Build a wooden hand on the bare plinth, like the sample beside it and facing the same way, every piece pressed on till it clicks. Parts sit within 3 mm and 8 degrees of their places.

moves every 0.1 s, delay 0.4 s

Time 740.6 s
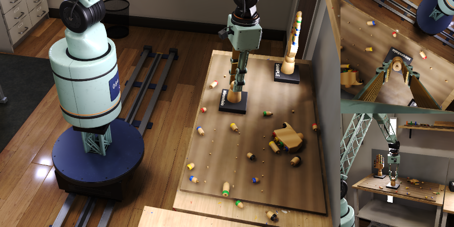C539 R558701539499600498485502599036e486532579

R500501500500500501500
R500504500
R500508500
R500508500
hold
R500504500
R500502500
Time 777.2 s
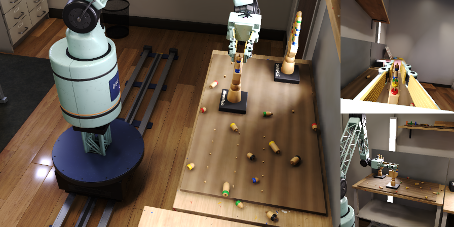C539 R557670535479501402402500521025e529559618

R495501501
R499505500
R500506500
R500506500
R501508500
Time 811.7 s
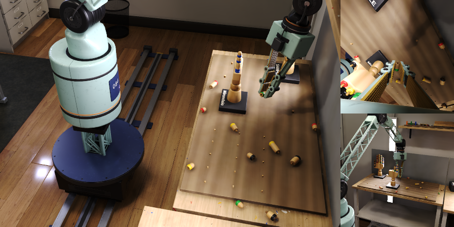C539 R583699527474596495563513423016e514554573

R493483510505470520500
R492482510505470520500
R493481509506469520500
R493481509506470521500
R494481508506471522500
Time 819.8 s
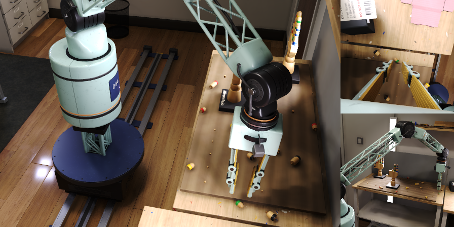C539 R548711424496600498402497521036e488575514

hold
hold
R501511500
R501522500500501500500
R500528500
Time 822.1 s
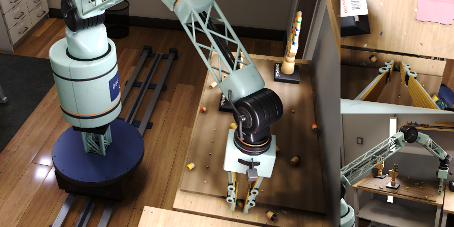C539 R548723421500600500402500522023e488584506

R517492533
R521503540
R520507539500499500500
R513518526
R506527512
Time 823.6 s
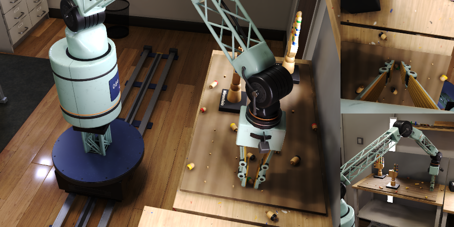C539 R558720440500600500402500521023e493574518

R500499500
R500494500
R500487500
R500478500500498500500
R500474500500495500500
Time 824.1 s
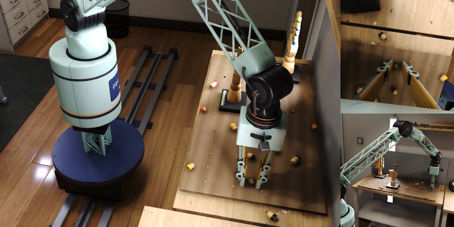C539 R558720440500600500402500521033e493575518

R501481500500489500500
R502491499500482500500
R503498498500475501500
R503499499500470500500
R503500500500471500500
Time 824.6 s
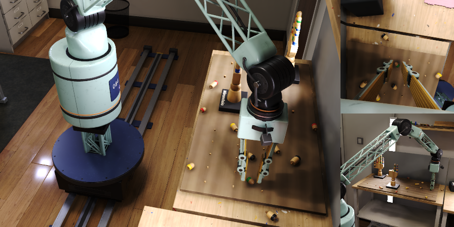C539 R558712440500600500402500518033e492571520

R501500500500475500500
R501500499500482500500
R501500499500488500500
R501500500500494500500
hold
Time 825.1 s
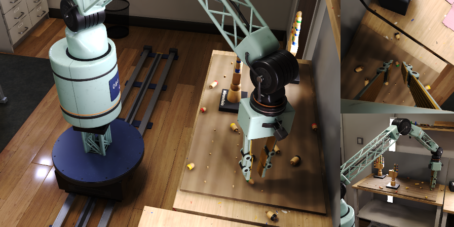C539 R559709440500600500403500474033e492571520

hold
hold
R500511499500499500500
R500522499500497500500
R500527499
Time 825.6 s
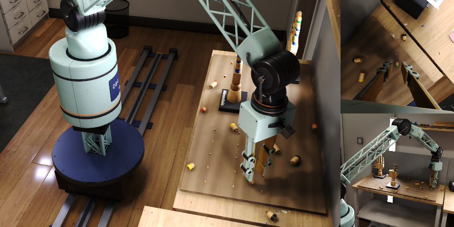C539 R560709440500600500411500455033e492571520

R500522500
R500512500
hold
hold
hold
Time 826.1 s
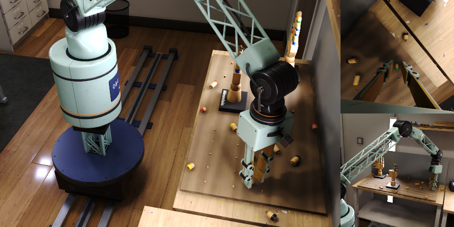C539 R560717439500600500412500453033e494574518

R500501500500500500467
hold
hold
hold
hold
hold
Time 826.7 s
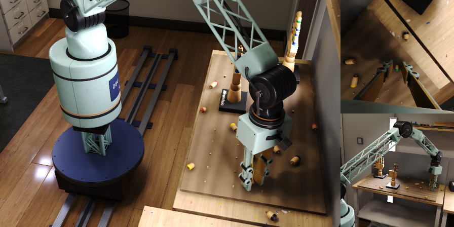C539 R560719439500600500412500453033e494576518

hold
hold
R500486500
R500472502499500500500
R500462513495503502500
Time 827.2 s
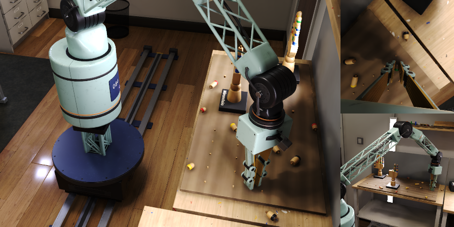C539 R560720439500600500412500453014e494576518

R500464527490506506500
R500464540484508508500
R499465547480509508500
R499466550479509507500
R500468549480509506500
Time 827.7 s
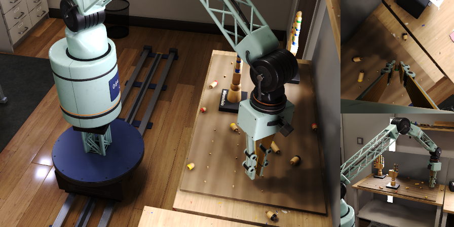C539 R560708443499600496410497456014e492569522

R500468549480508505500
R499469549480508503500
R499468550479508502500
R499468550479507501500
R499468551478507501500
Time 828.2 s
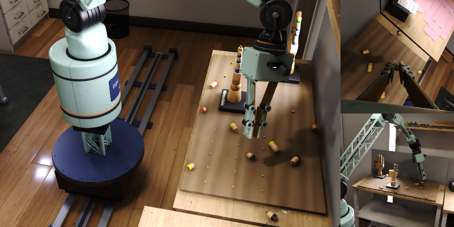C539 R560691467487592463406477475014e493547553

R499467553476507499500
R499467554474506498500
R498466554473505497500
R499467554473505496500
R499470556472505495500
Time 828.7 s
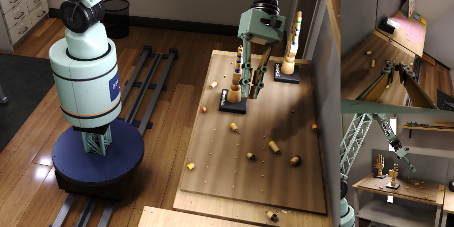C539 R560672496481569430404472499014e494535587

R499475558471505494500
R499482557471505493500
R499489552473505494500
R500498539478504495500
R499507519485503497500
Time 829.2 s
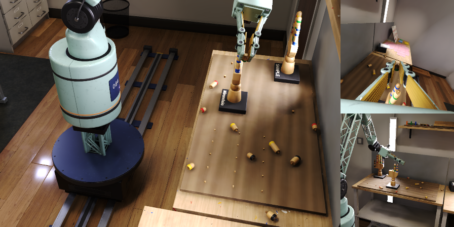C539 R559657522482536408402484513014e499535606

R498510504492502499500
R499507498
hold
R500501500
R499501500501500500500
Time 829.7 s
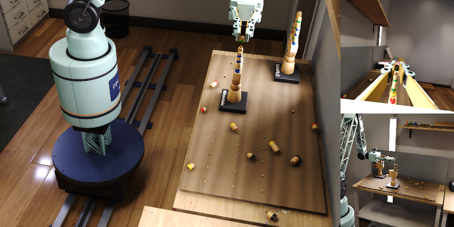C539 R559655541480503402402500520014e517548622

hold
R500503500
R500505500
R500506500
R500505500
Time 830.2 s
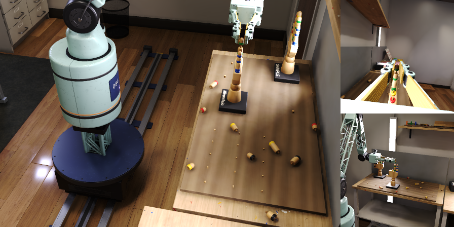C539 R559656541479502402402500521014e520550622

R501507500500500500500
R500509500
R500511500
R500510500
hold
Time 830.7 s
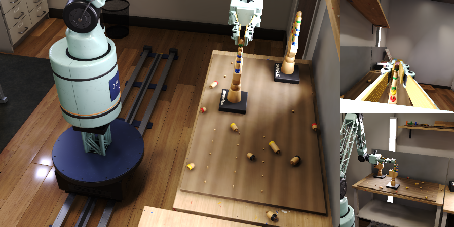C539 R559657541479500402402500521015e522552622

R500504499
R500502499
R500501500
hold
hold
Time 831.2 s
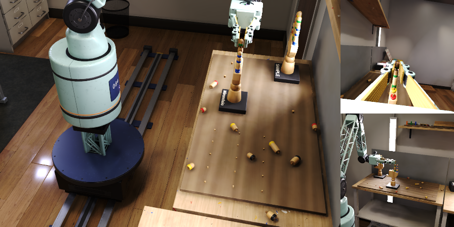C539 R559659541479500402402500521014e524554622

R500499500
R500498500501500500500
R500496499506500499500
R500496499510500498500
R499496499508500498500
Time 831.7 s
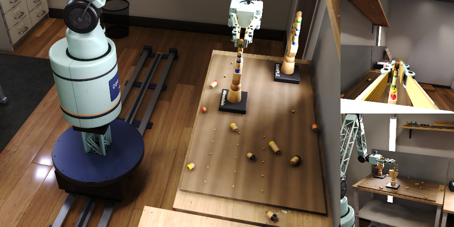C539 R559659541479501402402500521014e523553622

hold
hold
R501501500501500500500
R501503501
R500504501502500500500
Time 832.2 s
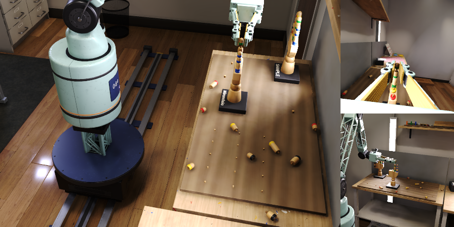C539 R559658540479511403402500521014e516546621

R500505500
R500504499
hold
hold
R500501500
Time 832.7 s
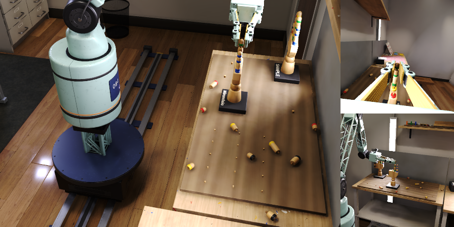C539 R559659541479513403402500521014e516546622

R500499500
hold
R500499499
R500499499
hold
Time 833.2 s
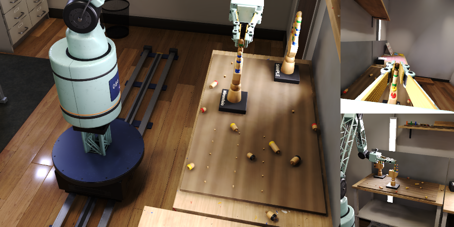C539 R559659541479513403402500521014e516547622

hold
hold
R500502500
R500503500
R500503500
R500503500
